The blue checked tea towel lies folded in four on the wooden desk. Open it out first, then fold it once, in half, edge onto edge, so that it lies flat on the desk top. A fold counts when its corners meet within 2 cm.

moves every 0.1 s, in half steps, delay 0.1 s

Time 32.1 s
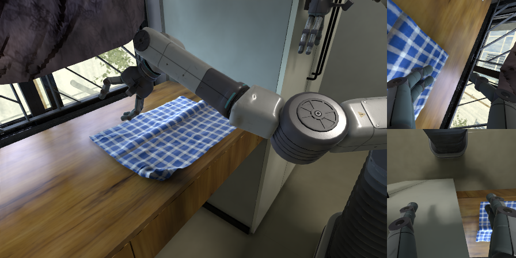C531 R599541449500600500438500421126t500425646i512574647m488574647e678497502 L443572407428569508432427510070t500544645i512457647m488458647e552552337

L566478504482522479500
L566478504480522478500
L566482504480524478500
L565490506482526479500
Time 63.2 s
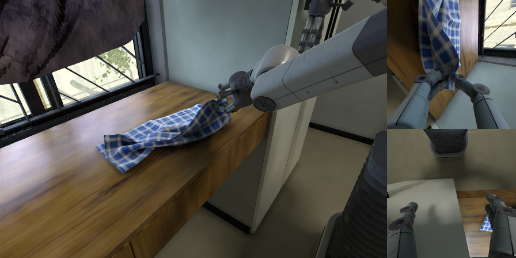C531 R599541449500600500438500421126t500425646i512574647m488574647e678498503 L520572412457564564472423557000t500505647i512495648m488494647e591491300

L462488591481524494500
L464506592486524497500
L467524589487524500500e422546581
L468540583488522500500e419566570
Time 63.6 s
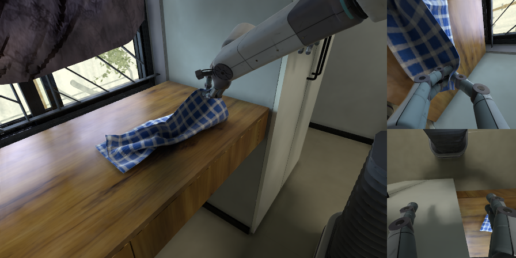C531 R599541449500600500438500421126t500425646i512574647m488574647e678498503 L512572431472574561480433572000t500505647i512495648m488494647e580489320

L474552565495518502500e429572555
L481558551499514502500e445566547
L489558542501512503500
L492550532501510503500
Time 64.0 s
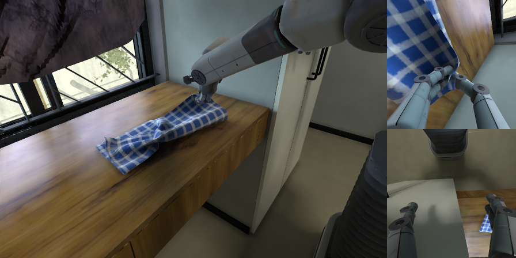C531 R599541449500600500438500421126t500425646i512574647m488574647e678497502 L506584444479577561490437577000t500505647i512495648m488494647e566502332

L495542522501508503500
L498532517
L500516509499502502500
hold
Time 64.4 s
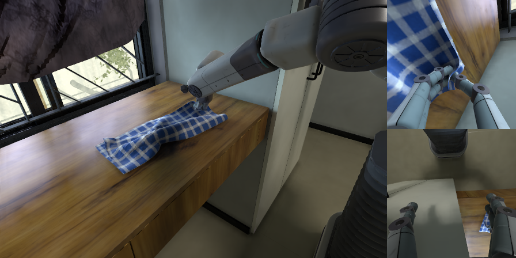C531 R599541449500600500438500421126t500425646i512574647m488574647e678497502 L505593449481576562494437577000t500505647i512495648m488494647e561510336

hold
hold
hold
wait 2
L500498509
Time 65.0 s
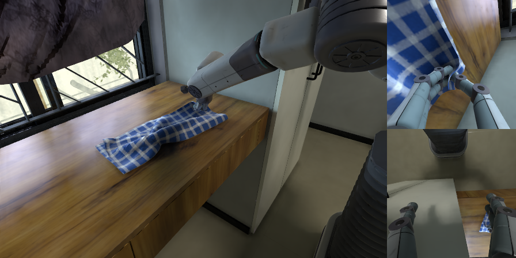C531 R599541449500600500438500421126t500425646i512574647m488574647e678497502 L505593449481577561495437577000t500505647i512495648m488494647e561510337

L495500518
L493500521
L493500517
L497496510
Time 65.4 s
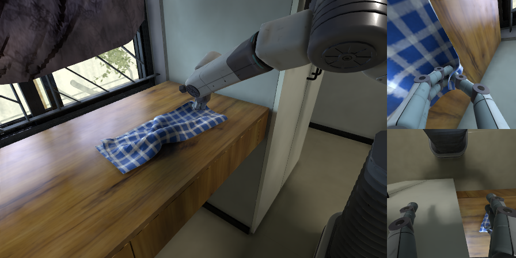C531 R599541449500600500438500421126t500425646i512574647m488574647e678497502 L503594452481577561495437578000t500505647i512495648m488494647e560511340

hold
hold
hold
hold
L502494501i500508497m500505498
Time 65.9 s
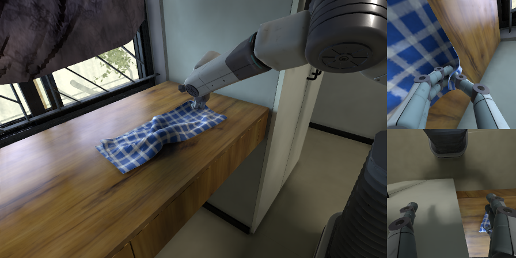C531 R599540449500600500438500421126t500425646i512574647m488574647e678497502 L503594453481577561495437577000t500505647i512495648m488494647e560512341

L502490501t500500498i500500498m500498499
L504486502t500517499i500484499m500484500
L504482502t500528499i500474499m500476500
L504470502t500528499i500474499m500475500
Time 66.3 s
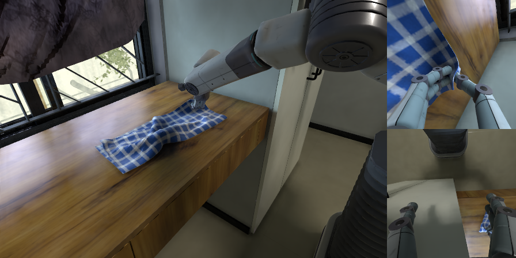C531 R599541449500600500438500421126t500425646i512574647m488574647e678497502 L502592454481577561495437577006t500512646i512489647m488488647e560511342

L504452500t500517499e500500496
L503428490500498500500m500492499e503496481
L502416471499494502500t500502500i500497500m500497500e513480473
L504430438496486503500
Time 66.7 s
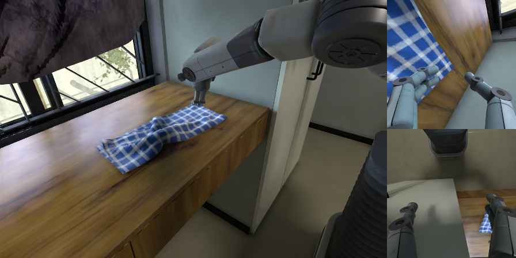C531 R599541449500600500438500421126t500425646i512574647m488574647e678498503 L502581452480577561494437577049t500534645i512467646m488467647e561509339

L507454408493478505500
L506472392493476505500
L504476388493476505500
L501486389495476504500
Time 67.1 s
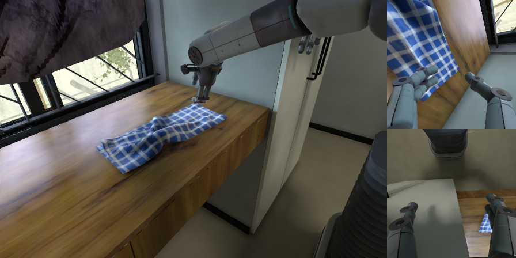C531 R599540449500600500438500421126t500425646i512574647m488574647e678498503 L503573433469578554484439578050t500534645i512467647m488467647e569499327

L498494390495476504500
L497508389496478503500
L497516389499480502500
L496520398501482503500
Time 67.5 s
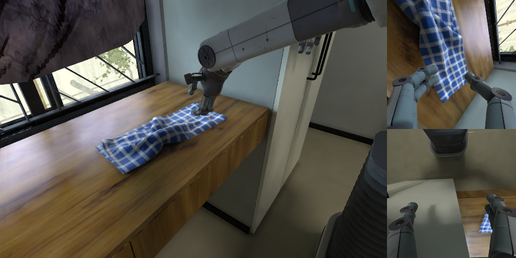C531 R599541449500600500438500421126t500425646i512574647m488574647e678498503 L502573409458578547473440575050t500534645i512467647m488467647e580493313

L495518404501482503500
L498516417499484502500
L499514431499486502500
L498508444499488502500
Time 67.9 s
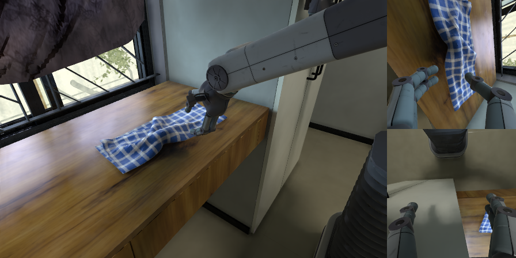C531 R599540449500600500438500421126t500425646i512574647m488574647e678498503 L500578390452577542465439571050t500534645i512467647m488467647e587493302

L500506459500492500500
L500502475500496500500
hold
hold
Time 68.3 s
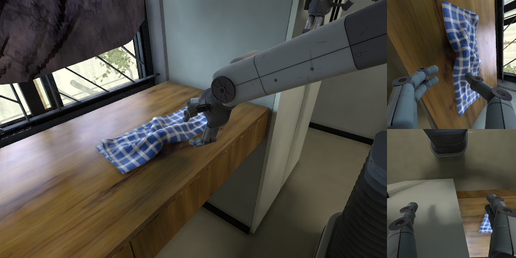C531 R599541449500600500438500421126t500425646i512574647m488574647e678498503 L499579382450576540462438569050t500534645i512467647m488467647e590493299

hold
L491496500492508502500t500497500i500503500m500503500
L477498497485518503500t500495500i500505500m500505500
L468502496478526502500i500505500m500505500
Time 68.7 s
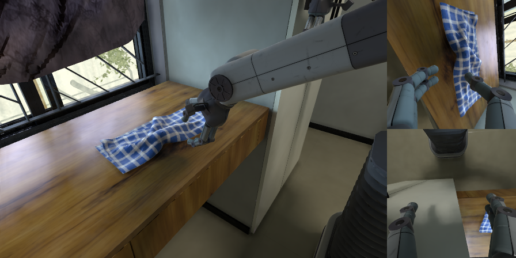C531 R599540449500600500438500421126t500425646i512574647m488574647e678498503 L498579382450578539465441573048t500533645i512468647m488468647e589493299

L466502495478528502500t500495500i500505500m500505500
L466500495478528502500t500499500i500501500m500501500
L466500495478528502500t500496499i500503499m500504499
L465500497478528502500t500498500i500502500m500503500
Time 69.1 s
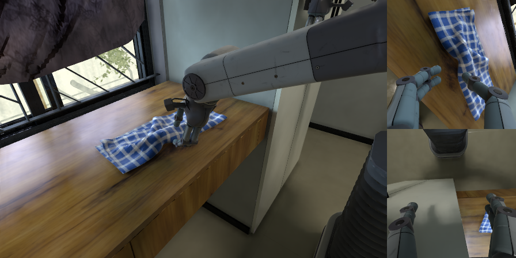C531 R599541449500600500438500421126t500425646i512574647m488574647e678498503 L490581381457583536482453587039t500529645i512472647m488472647e582501299

L463502496478528502500
L465502497478528502500t500495499i500504499m500504499
L465502497477528504500t500499500i500501500m500501500
L465500497477528504500
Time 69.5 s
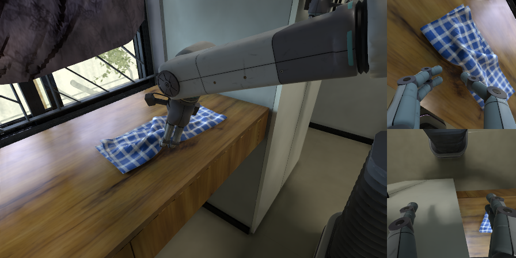C531 R599541449500600500438500421126t500425646i512574647m488574647e678498503 L482582380463588530501468595032t500525645i512475646m488476646e575505303

L466500495477528504500t500502501
L466500495478528502500m500499500
L465502497478528502500
L465502497477528504500
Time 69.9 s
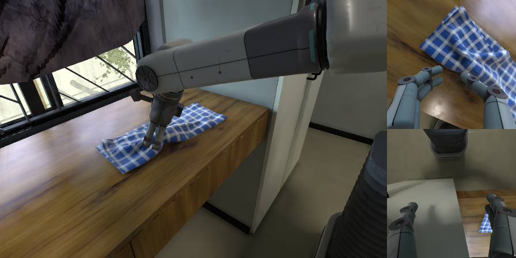C531 R599541449500600500438500421126t500425646i512574647m488574647e678498503 L474583379468592523522484596034t500526646i512475646m488475647e570507311

L468502496477528504500
L466500495478528502500
L465502497478528502500
L463512496481528501500
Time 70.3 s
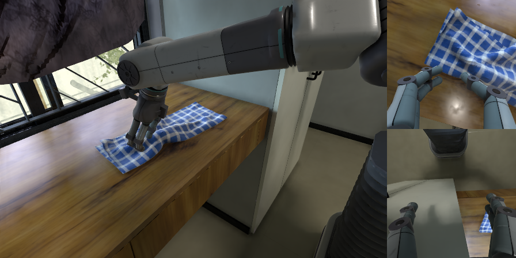C531 R599541449500600500438500421126t500425646i512574647m488574647e678498503 L466585378470594514542499591034t500526646i512475646m488475646e564510320

L463520496485530499500
L467534493491528495500
L475540496496522495500
L487540495497514496500
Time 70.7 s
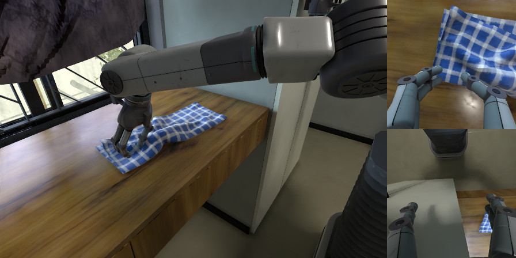C531 R599541449500600500438500421126t500425646i512574647m488574647e678498503 L458591377475596511559506580034t500526646i512475646m488475646e559517329

L498530499
L503520499
L503510499
L499504493
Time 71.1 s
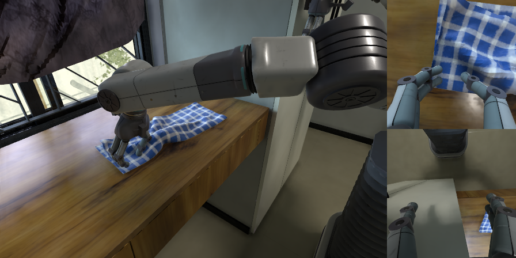C531 R599540449500600500438500421126t500425646i512574647m488574647e678498503 L457598377477597511563506578034t500526646i512475646m488475646e556523332

L495500484500504500500
L494500478500506500500
L493500476
L493500476499504502500t500499500
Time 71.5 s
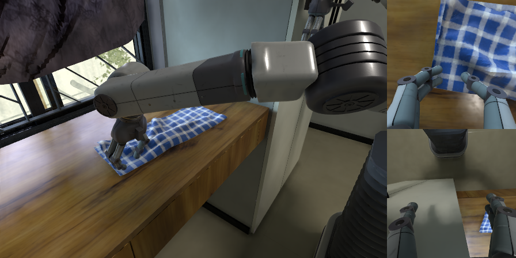C531 R599541449500600500438500421126t500425646i512574647m488574647e678498503 L455598374477597512565506576034t500527646i512475646m488475646e556524331

L495500479499504502500
L499500486m500499501
hold
hold
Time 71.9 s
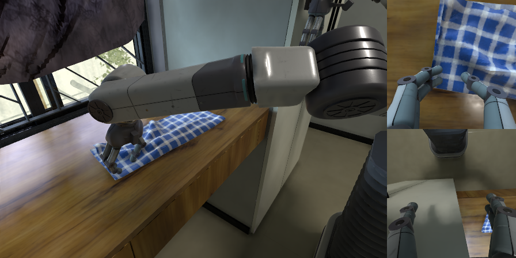C531 R599541449500600500438500421126t500425646i512574647m488574647e678498503 L454598371477596513566506575034t500527646i512475646m488475646e556526330

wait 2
L508474502501492498500t500505499i500494500m500492500
L519450511504486497500t500512499i500489500m500485500
L544446533502494496500t500517500i500484500m500481500
L570464552498506495500t500516500i500484500m500484500
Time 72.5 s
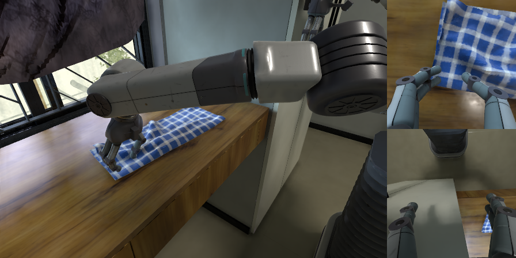C531 R599541449500600500438500421126t500425646i512574647m488574647e678498503 L455594372477597513563504578043t500530645i512471646m488470647e557523330

L582476567497512496500
L583486570497514496500m500496500
L576496566497514496500t500502500i500497500
L569504562497514496500
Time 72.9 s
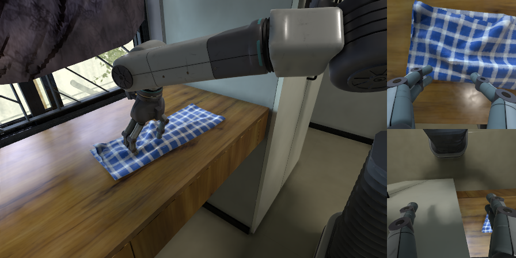C531 R599540449500600500438500421126t500425646i512574647m488574647e678498503 L470589384481597513568504573073t500546645i512456647m488455647e561513327

L555514553499514497500
L544522545499512497500
L526530528501508498500
L513530514
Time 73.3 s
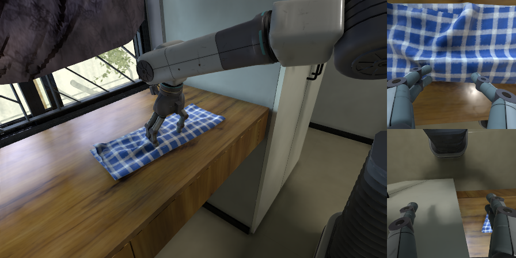C531 R599541449500600500438500421126t500425646i512574647m488574647e678498503 L481592396484598513574503567074t500546645i512455647m488455647e562510329

L505522503
L501508503
L491500513501496503500
L478498527502492505500
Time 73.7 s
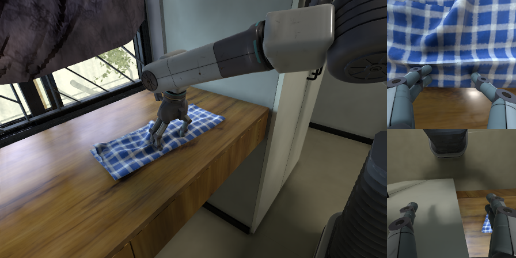C531 R599541449500600500438500421126t500425646i512574647m488574647e678498503 L482597398484598514576502565074t500546645i512455647m488455647e561512330

L469496536503490506500
L466496538506490506500
L465494540507488508500e481536540
L465496540507488508500
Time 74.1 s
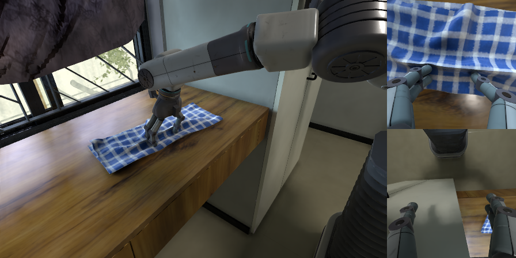C531 R599541449500600500438500421126t500425646i512574647m488574647e678498503 L476597405480597515571503570074t500546645i512455647m488455647e559514337

L466496538506488510500
L467496536507486513500
L461494526508486514500
L456494510509486516500
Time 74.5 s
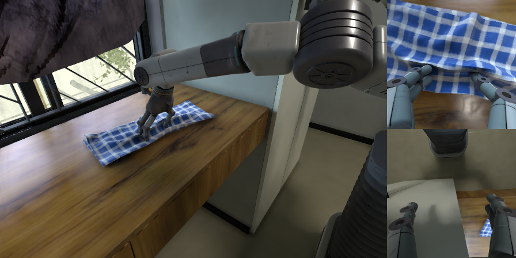C531 R599541449500600500438500421126t500425646i512574647m488574647e678497503 L468597413472595517564505577074t500546645i512455647m488455647e557519345

L458498486509486516500
L462496470509488516500
L465496460508488515500
L466494459508488515500
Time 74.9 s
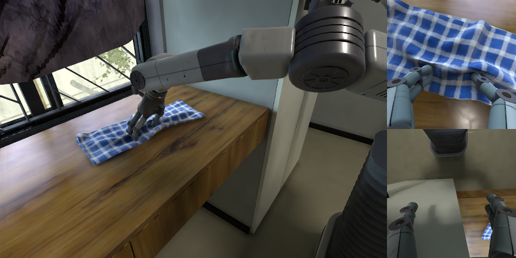C531 R599541449500600500438500421126t500425646i512574647m488574647e678497503 L458597412461590520556506583075t500546645i512455647m488455647e556521345

L468496462506490515500
L465496460506490515500
L464496462506490515500
L464496462506490515500
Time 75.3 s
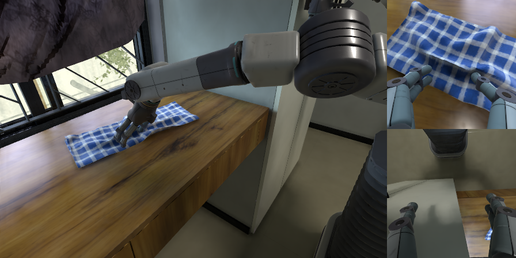C531 R599541449500600500438500421126t500425646i512574647m488574647e678497503 L450597403450584521548507587075t500546645i512455647m488455647e556522340

L465496460505490516500
L464496462503490515500
L464496462504490514500
L465496465504490514500
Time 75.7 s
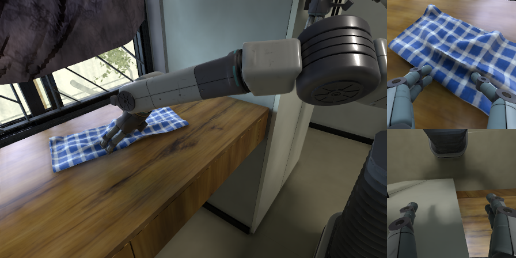C531 R599541449500600500438500421126t500425646i512574647m488574647e678497503 L441597395440577520541509591075t500546645i512455647m488455647e555524338

L464496462506490515500
L463494464505490516500
L465498465504490518500
L465496467504492518500
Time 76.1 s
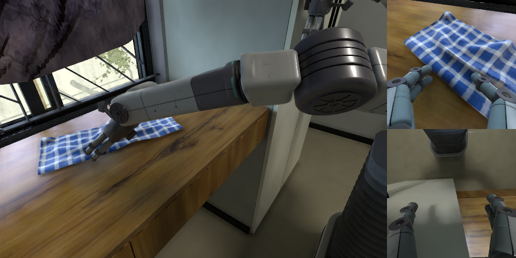C531 R599541449500600500438500421126t500425646i512574647m488574647e678498503 L432597387431570518533509594075t500546645i512455647m488455647e554528336

L468496471503494515500
L474496477502494513500
L487498486
L498500495
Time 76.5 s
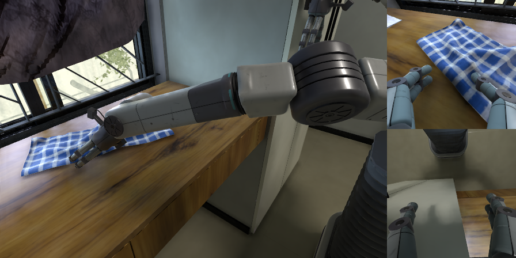C531 R599541449500600500438500421126t500425646i512574647m488574647e678498503 L424597381423562516528510596075t500546645i512455647m488455647e553532337

L503498499
L504494500
L506478501499500497500
L511460501
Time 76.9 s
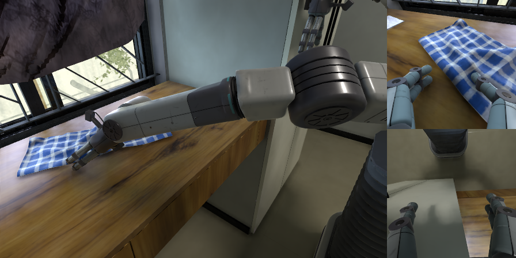C531 R599541449500600500438500421126t500425646i512574647m488574647e678497503 L423598380423561515527510596075t500546645i512455647m488455647e553533337

L522444505500500496500
L535444507
L541448509499500497500
L541458509
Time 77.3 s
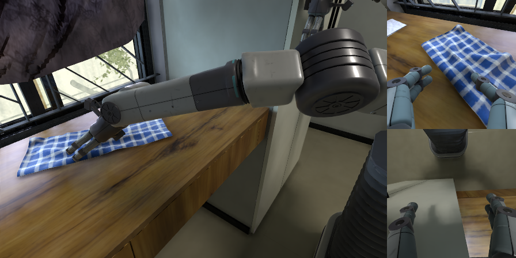C531 R599540449500600500438500421126t500425646i512574647m488574647e678497503 L426589381424563515527509596075t500546645i512455647m488455647e555525335

L536468508
L530474507
L519482503
hold
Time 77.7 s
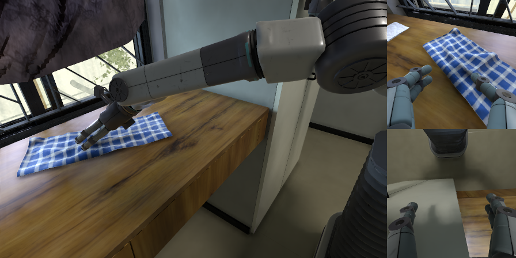C531 R599541449500600500438500421126t500425646i512574647m488574647e678498503 L433582383425564515527509596075t500546645i512455647m488455647e559516333

hold
hold
L508502515496510495500t500494500i500506500m500505500
L513508530492522489500t500488500i500511500m500511500
